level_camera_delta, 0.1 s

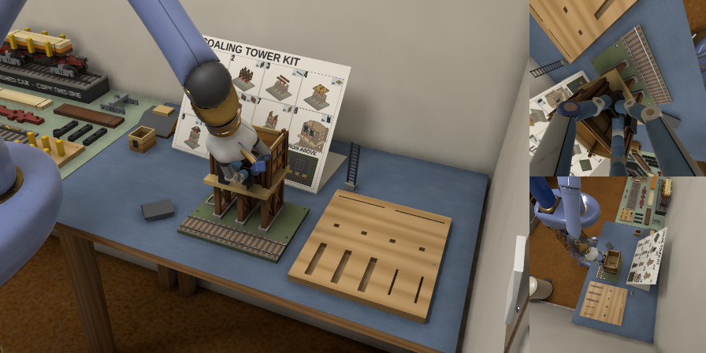R -32 577 872, 20 90 39, -97 23 -3, 12, tips 0 -19 146, 3 2 145, -16 10 146. Base. Camera 733, 1 56 83, 100 -1 0

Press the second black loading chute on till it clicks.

R500497500498498499488t500507497i500500499m506492496 B500500500
